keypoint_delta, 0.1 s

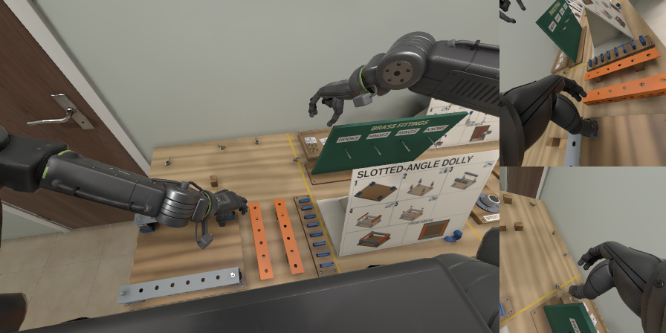R 193 333 399, 0 100 0, -63 0 78, 40, tips 12 13 104, 20 66 106, 5 66 105, -8 34 55, -18 32 50. L -47 511 191, 4 100 -5, -79 0 -61, 50, tips 13 -8 105, 20 -70 105, 5 -71 105, -8 -34 56, -18 -33 50. Base. Head -9 54. Camera 643, 0 81 58, 100 0 0

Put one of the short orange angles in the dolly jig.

R500500500503500497497500504t500500500i500500500r500500500l501500500 L525501484504503521510496494t500499500i500500500m500500500r500500500l500500500 B500500500
